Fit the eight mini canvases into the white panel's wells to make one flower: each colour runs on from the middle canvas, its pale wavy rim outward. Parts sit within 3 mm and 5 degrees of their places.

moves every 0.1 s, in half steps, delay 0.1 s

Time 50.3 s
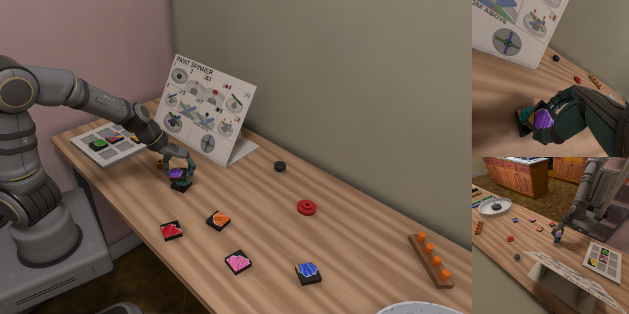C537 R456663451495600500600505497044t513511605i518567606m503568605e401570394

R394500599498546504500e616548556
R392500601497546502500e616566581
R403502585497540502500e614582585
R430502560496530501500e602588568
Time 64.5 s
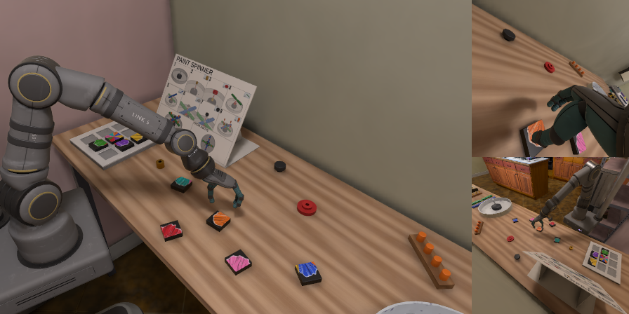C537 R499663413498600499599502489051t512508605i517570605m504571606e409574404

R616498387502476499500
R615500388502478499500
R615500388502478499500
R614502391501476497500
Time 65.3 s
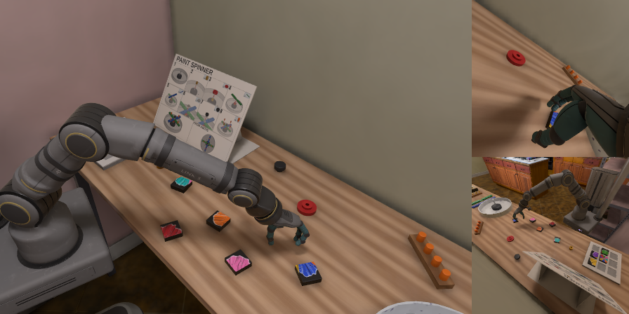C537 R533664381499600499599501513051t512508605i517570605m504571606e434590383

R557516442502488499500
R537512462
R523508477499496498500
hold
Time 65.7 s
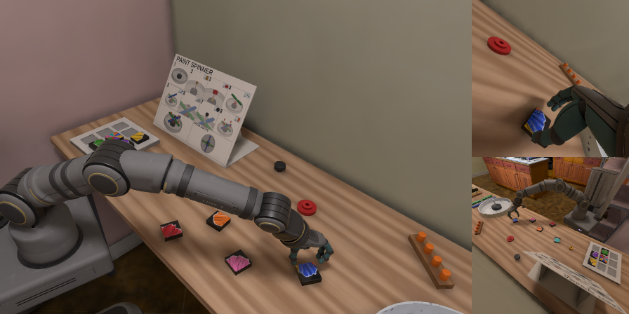C537 R544666370499600500598501521051t512508605i517570605m504571606e444605375

R505502497
hold
hold
hold
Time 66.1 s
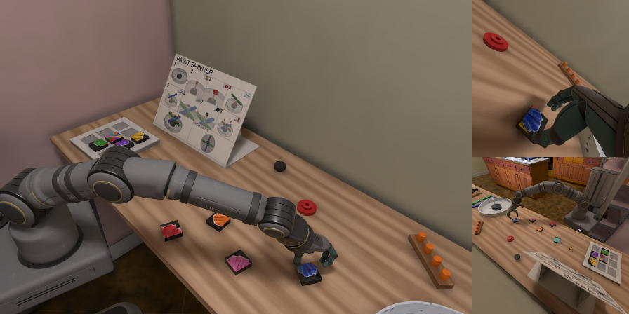C537 R545667369500600500598500521051t512508605i517570605m504571606e444606375

hold
hold
hold
R501498502
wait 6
R497510499t500497500i500503500m500503500
R497522499
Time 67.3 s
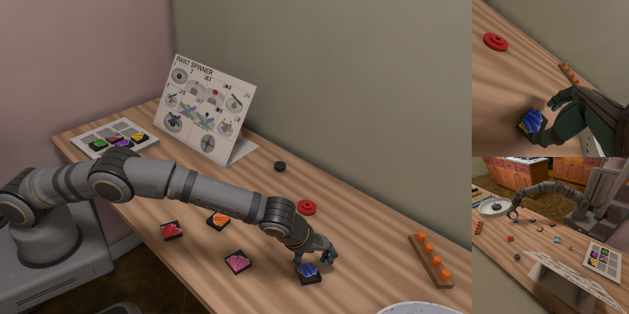C537 R545667370500600500598500521051t512508605i517570605m504571606e444606375

R497534499m500502500
R500540500
R500536500
R500526500
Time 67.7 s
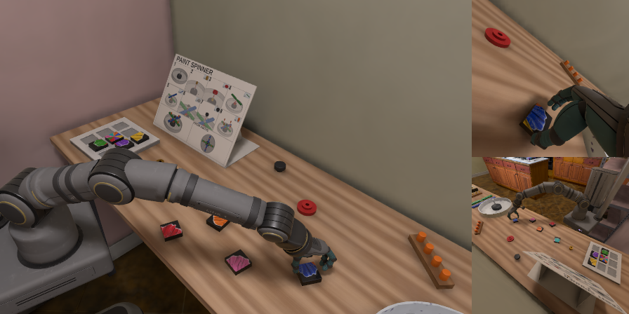C537 R544671370500600500598500521056t512505605i517573605m504574606e444607375

R498516501
hold
hold
hold
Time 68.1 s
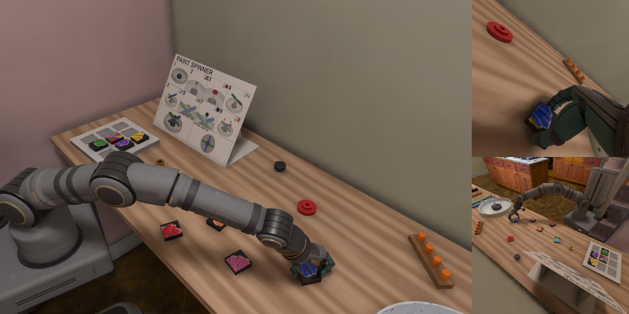C537 R544675370500600500598500521056t512505605i517573605m504574606e445608374

hold
Rt500505500i500495500m500495500
hold
Ri500495500m500495500
Rt500504500i500495500m500495500
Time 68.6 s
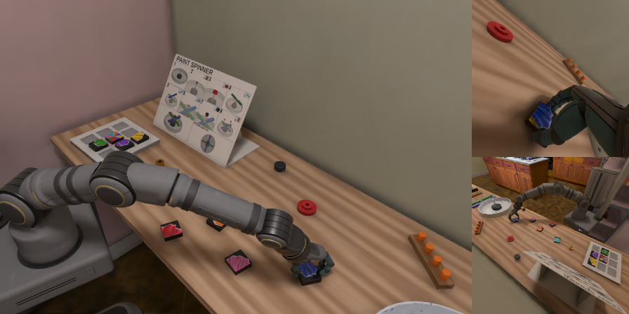C537 R544675370500600500598500521047t512509605i517568605m504568606e445608374

Rt500504500
Ri500497500m500499500
Rt501511499i500495500m500498499
Rt501516498i500492499m500496499
R500496500
R500488500t501516498i500489499m500493499
R496476505500498500500
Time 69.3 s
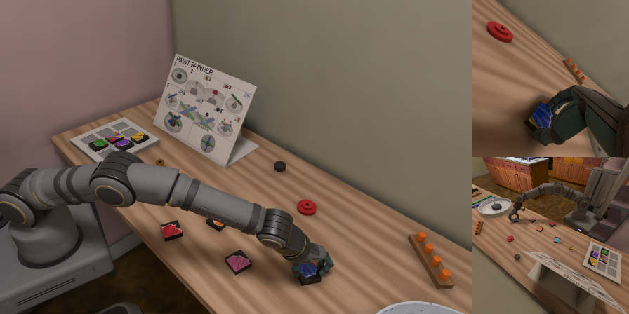C537 R544675370500600500598500521044t513511605i517567605m504568605e445608374

R487462516500494500500
R469452533500486500500
R450446554499478498500
R431450573501470497500
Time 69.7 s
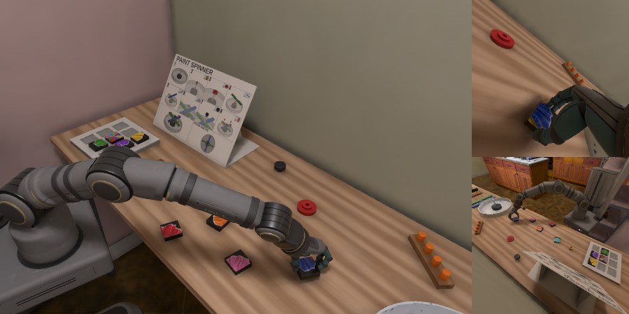C537 R543670372500600500597500524044t513511605i518567606m504567606e443604375

R415462592501462497500
R405476601500458500500
R399488608500454500500
R397494612500454500500
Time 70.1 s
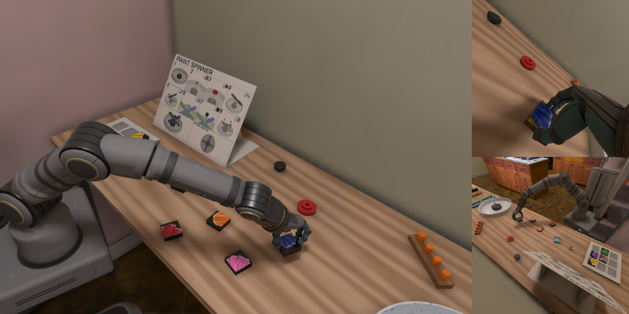C537 R529663386502600500590499544044t513511605i518567606m504567606e431588375

R397498612500454500500
R397500612500454500500
R396500610500454500500
R396500610500454500500
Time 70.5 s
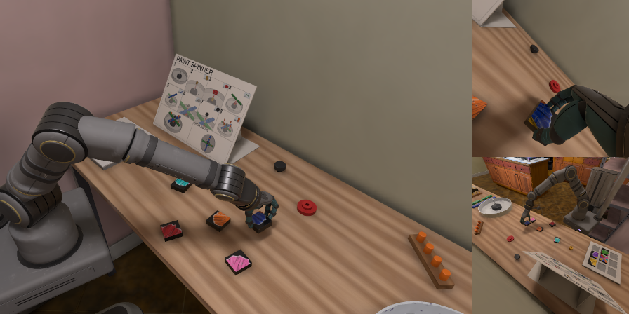C537 R515663402503600500578498562044t513511605i518567606m504567606e425583376

R398500609499454498500
R399500610499454498500
R399500610499454498500
R399500610498454501500
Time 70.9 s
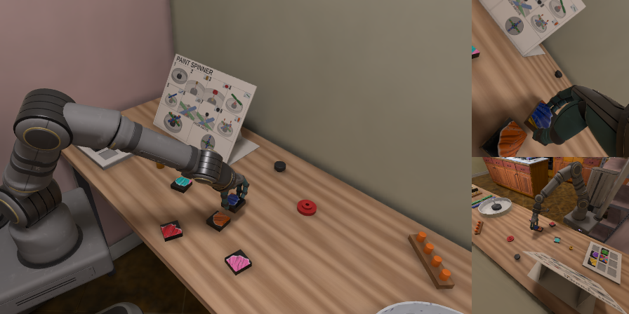C537 R498663419504600500560498580044t513511605i518567606m504567606e418578378

R398500609498454501500
R398500609500454500500
R398500609499454498500
R399500608499454498500
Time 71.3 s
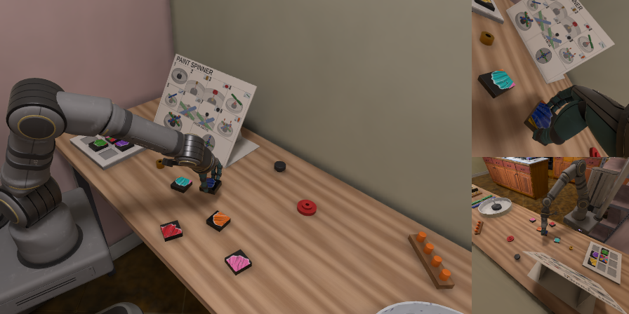C537 R480663439504600500535499594044t513511605i518567606m504567606e413575383

R398500609499454498500
R400500609499454498500
R398500609497454499500
R399500610497454499500
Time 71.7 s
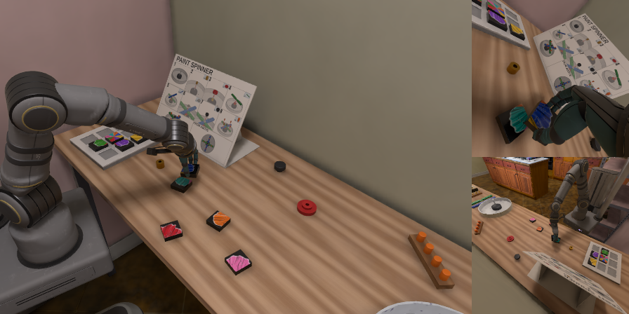C537 R464663456506600500511499599044t513511605i518567606m504567606e412574387

R399500608497454499500
R400498609499454498500
R399500608499456498500
R400498609499456498500
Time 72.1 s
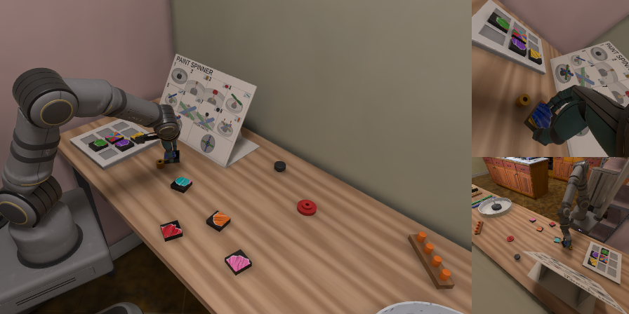C537 R448663474507600500485501599044t513511605i518567606m504567606e415575394

R398500609497456499500
R398500609497454499500
R398500609497454499500
R399500608499454498500
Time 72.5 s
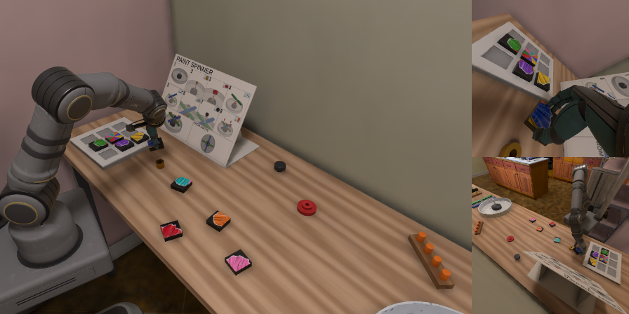C537 R434663489507600500465503594044t513511605i518567606m504567606e418578401

R398498609498454497500
R403500603498458497500
R410502595496460498500
R424506581497466499500
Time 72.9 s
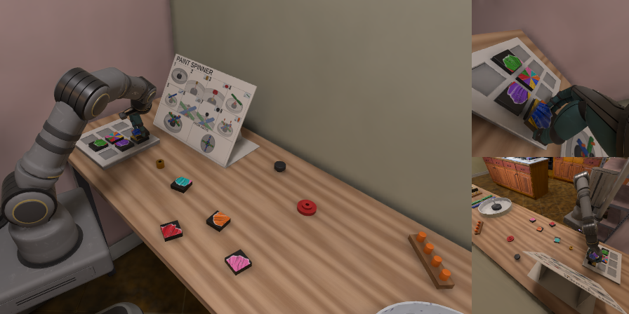C537 R416663508509600500440505580044t513511605i518567606m504567606e420586419

R442510564500474500500
R457514544500482500500
R473516528500488500500
R486514515
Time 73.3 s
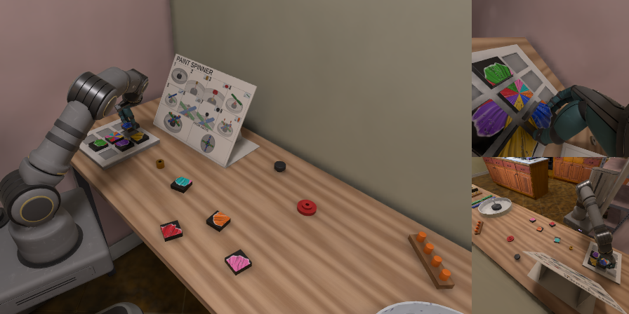C537 R407664518509600500430506571044t513511605i518567606m504567606e420592427

R495510506
hold
hold
hold
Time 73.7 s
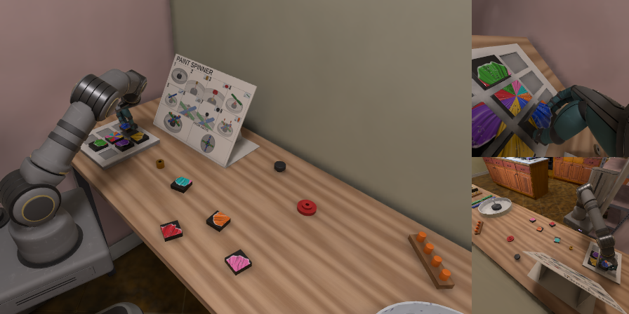C537 R405667520509600500428507569044t513511605i518567606m504567606e419594430

hold
hold
hold
R502498496
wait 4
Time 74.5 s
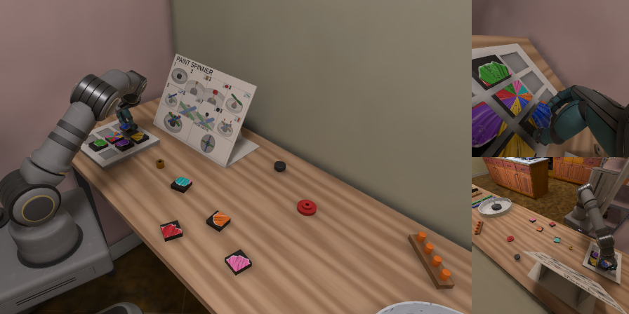C537 R405667520509600500428507569044t513511605i518567606m504567606e420594429

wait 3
R503508501
R503516501499500503500
R504522502
R503520501
R500516500501500502500
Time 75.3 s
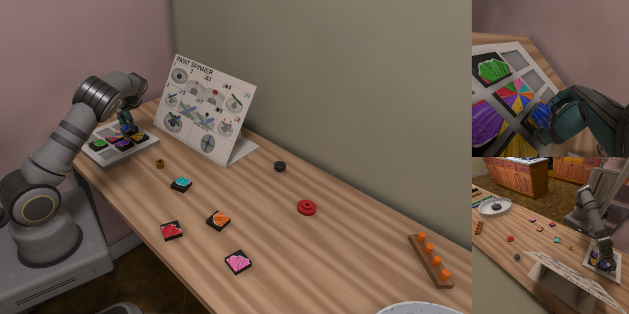C537 R405669520508600500428506569044t513511605i518567606m504567606e420595430

R498510497501500504500
R501508497501500512500
R503506498500500517500
R506506498500500517500
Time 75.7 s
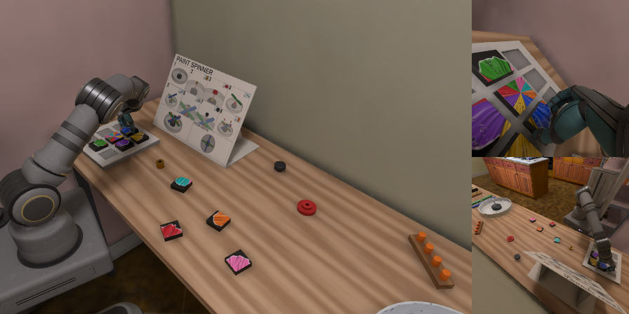C537 R405671520503600500428503569044t513511605i518566606m504567606e422597430

R504504499
hold
hold
hold
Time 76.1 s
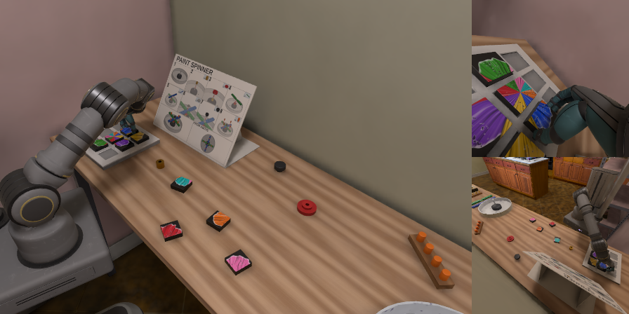C537 R405672520499600500428499569044t513511605i518566606m504567606e424599430

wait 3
R502500499t500508499i500495499m500497499
R502498499t499500500i500499500m500499500
Rt500499500i500501500m500501500
Rt500499500i500502500m500502500
R503498498t500498500i500503500m500503500
R503494498m500503500
R501484497t500498500
R502472496t500499500i500501500
R510462486t500501500
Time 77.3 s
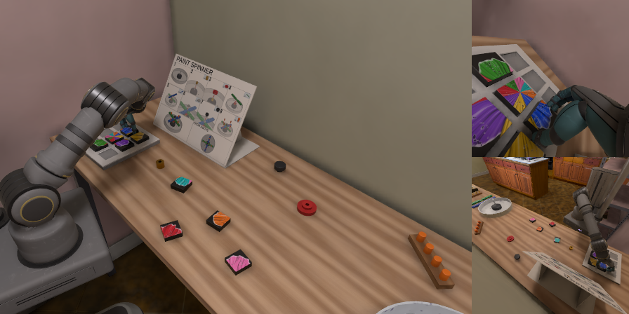C537 R405670520499600500428499569051t512507605i518570606m504571606e424598430

R521458474500498500500
R539464451500494500500
R555474428500492500500
R574486406500490500500
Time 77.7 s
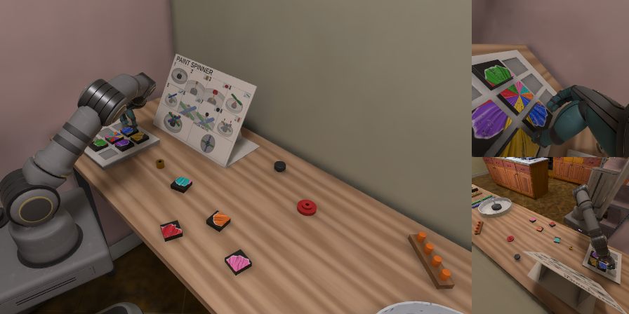C537 R408665517499600500427499568051t513508605i518570606m504571606e424595426

R587494390500488500500
R595498380500488500500
R595498377500486500500
R597498376499486498500
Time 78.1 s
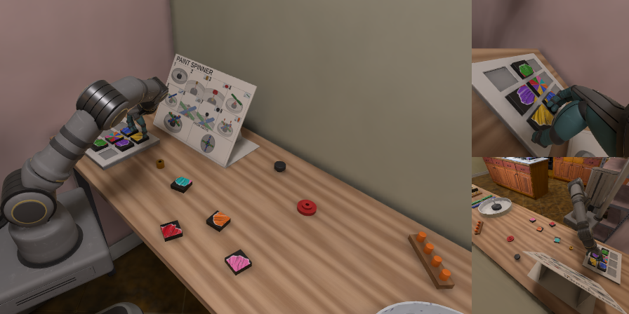C537 R420664501499600500423499564051t513508605i518570606m504571606e429591414

R597500376499486498500
R597500376499486498500
R597500376500486500500
R597502376500486500500
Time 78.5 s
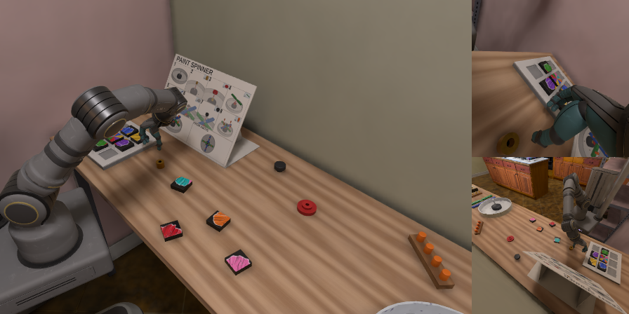C537 R438664479500600500418500557051t513508605i518570606m504571606e432588398

R596504379500486500500
R591508385500488500500
R581512396499490498500
R565514417497492499500
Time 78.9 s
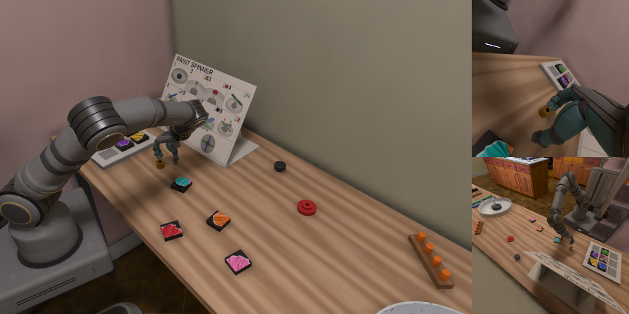C537 R452664460500600501414499551051t513508605i518570606m504571606e434589389

R549514437497494499500
R532512459
R521510474500496500500
hold
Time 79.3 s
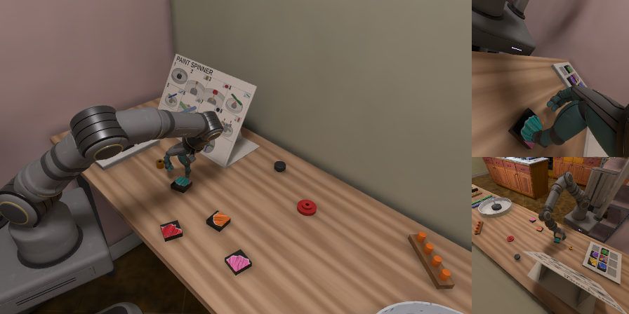C537 R460667450500600500413500549051t513508605i518570606m504571606e436591387

R505502494
hold
hold
hold
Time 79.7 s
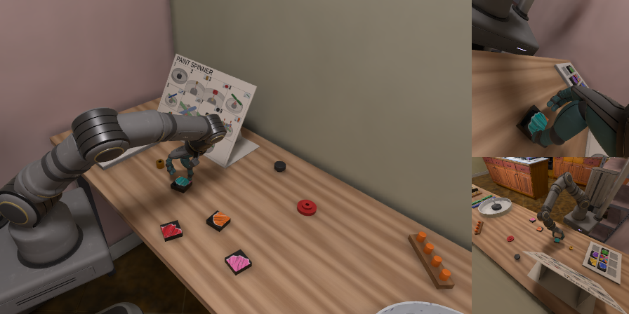C537 R461667449500600501412500548051t513508605i518570606m504571606e436591386

hold
hold
R498500501
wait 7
R500512500t500497500i500503500m500503500
R500522500
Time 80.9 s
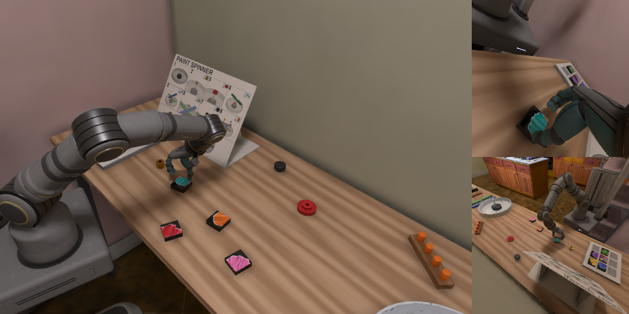C537 R461667449500600501412500548051t513508605i518570606m504571606e436591386

R500534500
R502538499
R502534499499500498500
R502526499
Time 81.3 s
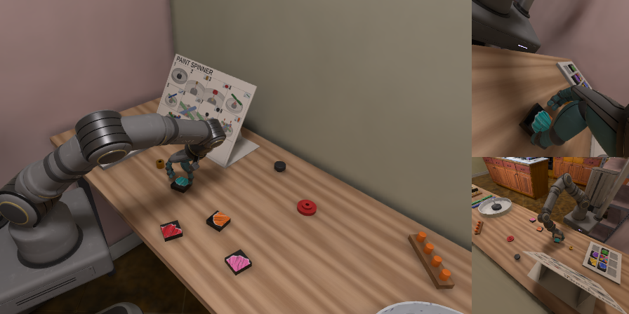C537 R461671449500600500412500548056t512505605i518573606m504574606e437593387

hold
R500506500
hold
hold
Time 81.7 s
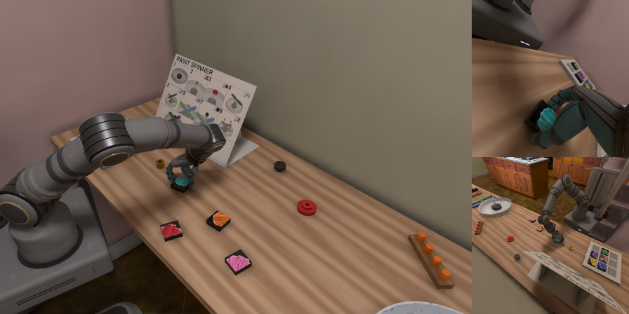C537 R461675449501600500412501548056t512505605i518573606m504574606e438594387

hold
Rt500505500i500496500m500495500
hold
Rm500495500
Rt500504500i500496500m500495500
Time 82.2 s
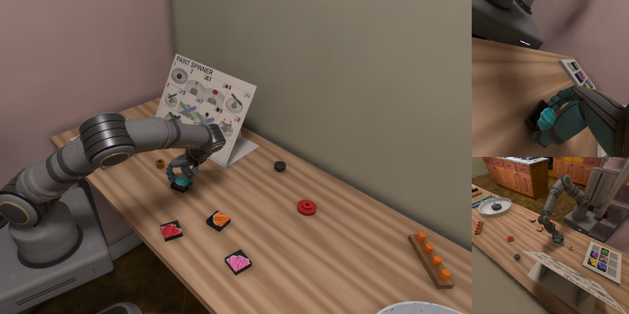C537 R461675449501600500412501548048t513509605i518570606m504569606e438594387

Rt500504500i500496500m500495500
Rt500499500i500499500m500499500
Rt500506499i500498499m500499499
Rt501512499i500495499m500497499
Rt501517498i500492499m500495499
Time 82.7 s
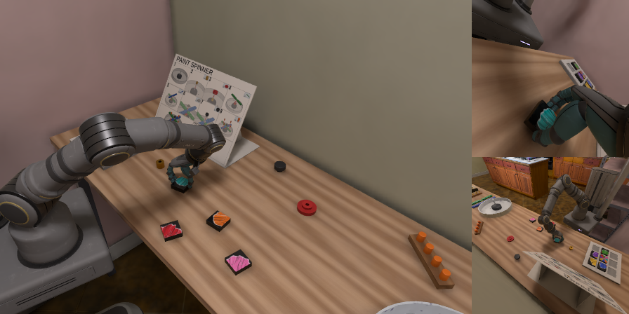C537 R461675449501600500412501548045t513510604i518568605m504568605e438594387

Rt501515498
R500494500t501515498i500489499m500493499
R500488500m500492499
R497476502500504500500
R490464510500508500500t500515498i499490499
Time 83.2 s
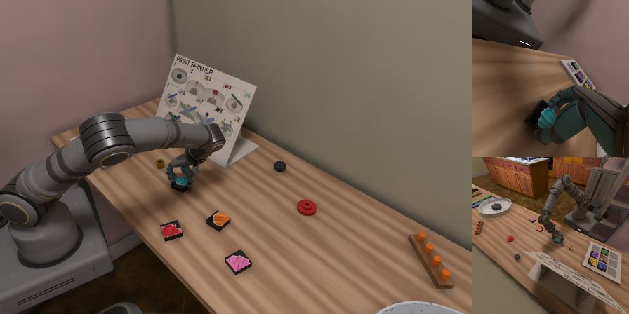C537 R461674449501600500412501548044t513511605i518567605m504568605e438594387

R477452520498516501500
R464446532498524501500
R452450543498534501500
R440462553498540501500
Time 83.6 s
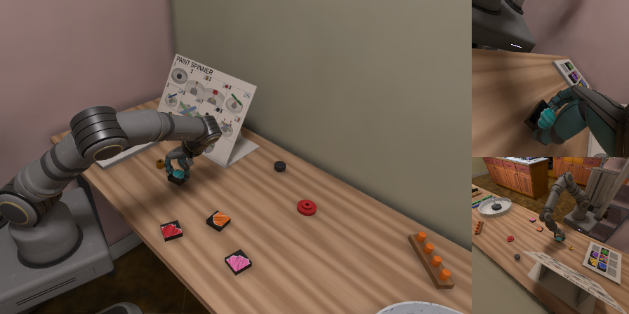C537 R458668452501600499416501554044t513511605i517567605m504567606e434590387

R432478561498546501500
R429488566498548501500
R427496567499550498500
R427498567499550498500
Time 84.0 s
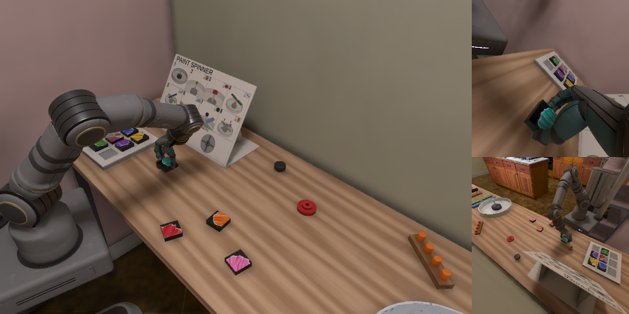C537 R447663462500600498433502574044t513511605i517567605m503567606e425581389

R426500565499550498500
R426500565499550498500
R428500564499550498500
R429498566499550498500
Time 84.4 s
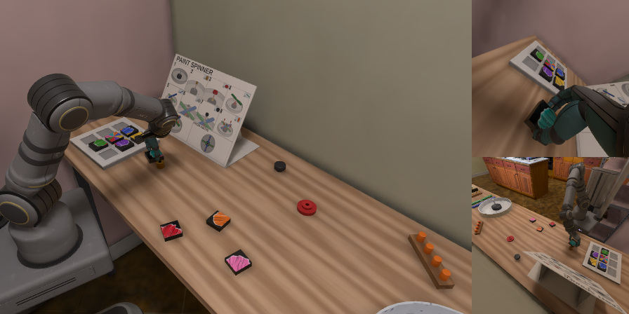C537 R436663472501600497453503588044t513511605i517567605m503567606e418577392

R429498566499550498500
R427500567499550498500
R427500567499550498500
R427500567499550498500
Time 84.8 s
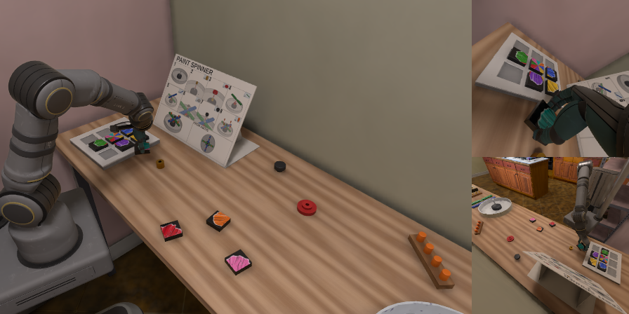C537 R425663482501600495479505598044t513511605i517567605m503567606e409573398

R427498567499550498500
R427496567499550498500
R425496568499550498500
R424496569501550497500
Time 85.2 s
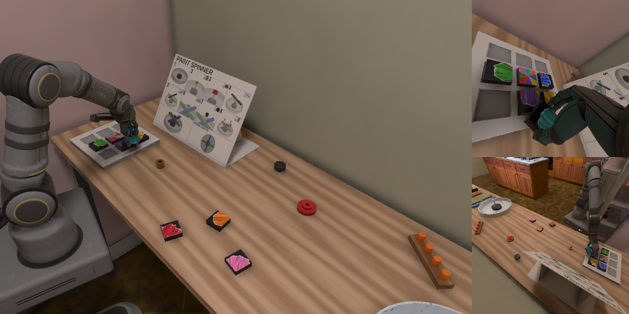C537 R412663494500600493509507599044t513511605i517567605m503567606e398572407

R424496569501552497500
R424496569501552494500
R425496568501552494500
R425498568501552494500
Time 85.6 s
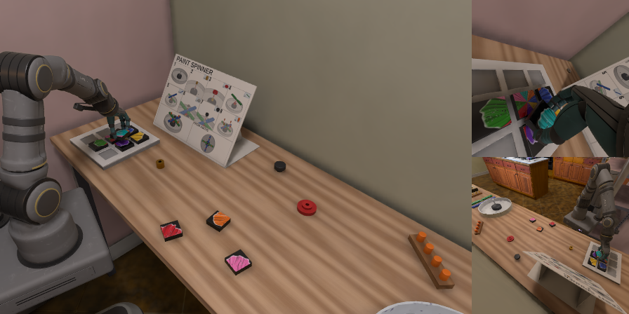C537 R400663505500600492536508593044t513511605i517567605m503567606e391575417

R429498563499550496500
R436502558499546496500
R446504549499538496500
R457510537501530497500
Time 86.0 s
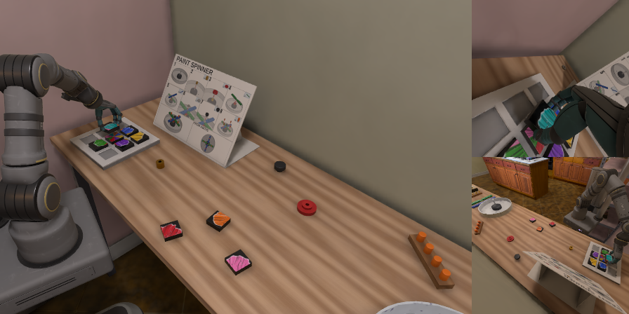C537 R390663514500600491557507582044t513511605i517567605m503567606e386579425

R469512526499520498500
R481514515500512500500
R490514510500506500500
R498510504
